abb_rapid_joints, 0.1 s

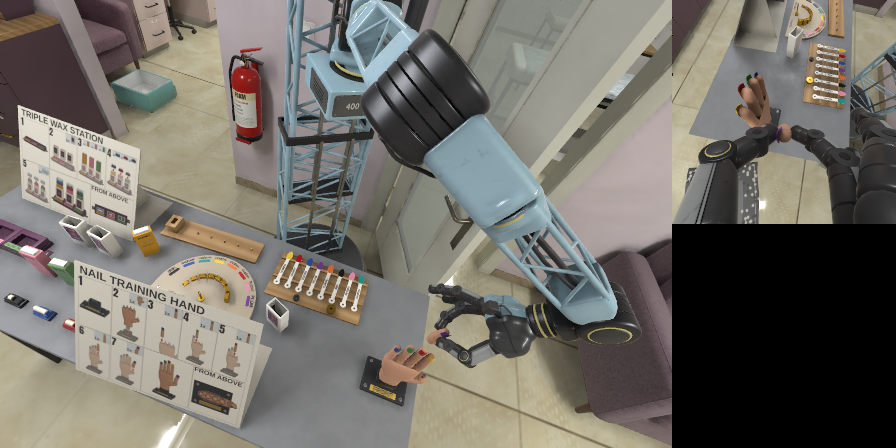R joints 22 79 56 87 105 -95 85, 692 10 252, -33 -52 -79, -87 49 4, 14, tips 0 -19 175, 30 95 176, 0 18 177, -30 99 175. Torso joints 800. Base. Camera 819 -395 884, -57 33 -76, 33 93 15
MoveAbsJ [22.0,79.0,55.6,86.7,104.8,-94.9,85.1], vmax, fine, tool0;
g_MoveTo 13.5;
Set_thumb [0.0,-19.3,174.7];
Set_index [30.3,95.1,175.9];
Set_middle [0.0,17.6,177.1];
Set_ring [-30.3,99.3,174.9];
Set_torso [799.7];
Set_base [0.0,0.0,0.0];

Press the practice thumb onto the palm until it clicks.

MoveAbsJ [18.5,82.2,54.0,77.5,103.2,-94.6,80.6], vmax, fine, tool0;
g_MoveTo 0.0;
Set_thumb [0.0,-0.3,166.5];
Set_index [30.3,94.8,176.0];
Set_middle [0.0,-12.3,162.8];
Set_ring [-30.3,99.2,175.0];
